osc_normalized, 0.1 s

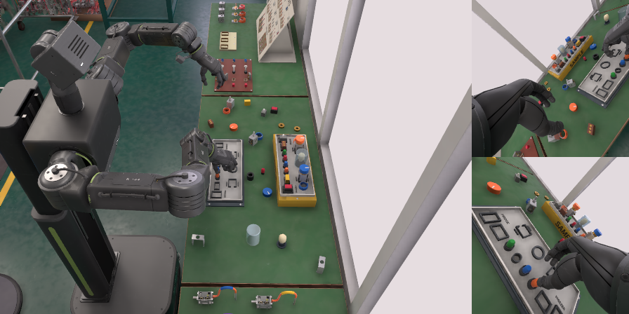R 454 82 50, -2 0 -100, 94 33 -1, 30, tips 12 17 106, 20 59 106, 5 60 105, -8 34 55, -18 33 50. L 408 362 204, 0 0 -100, -97 25 0, 37, tips 13 -15 105, 20 -64 105, 5 -64 105, -8 -34 55, -18 -32 50. Base. Camera 498 -819 1090, 0 68 -74, 100 1 1

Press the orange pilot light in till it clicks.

[-0.005, -0.035, 0.114, 0.000, 0.000, 0.000, 0.17, 0.002, 0.010, -0.004, 0.000, 0.000, 0.000, 0.000, 0.000, 0.000, 0.000, 0.000, 0.000, 0.000, 0.000, 0.000, 0.135, 0.044, -0.002, -0.002, -0.003, 0.022, 0.07, 0.000, 0.000, 0.000, 0.000, 0.000, 0.000, 0.000, 0.000, 0.000, 0.000, 0.000, 0.000, 0.000, 0.000, 0.000, 0.000, 0.000, 0.000]
